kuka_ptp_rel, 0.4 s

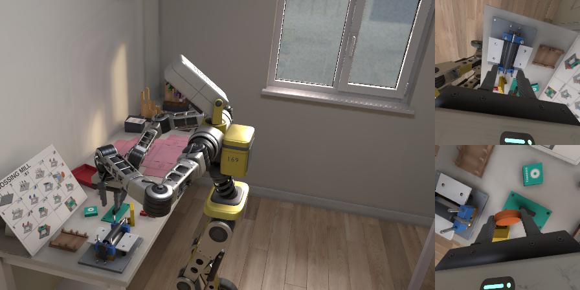R joints 79 -8 -97 84 59 -70 60, 403 178 111, 32 26 -91, 63 -78 0, 53. L joints 76 87 -67 122 95 -97 -55, 330 370 229, 0 -2 -100, 100 0 0, 40. Torso joints 445. Base. Camera -282 1430 1072, 19 -88 -44, -97 -24 6

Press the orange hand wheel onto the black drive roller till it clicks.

R: PTP_REL {A1 -0.76, A2 4.09, A3 -1.17, A4 7.38, A5 -5.31, A6 10.65, A7 -10.08}
R: GRIP(41.7)
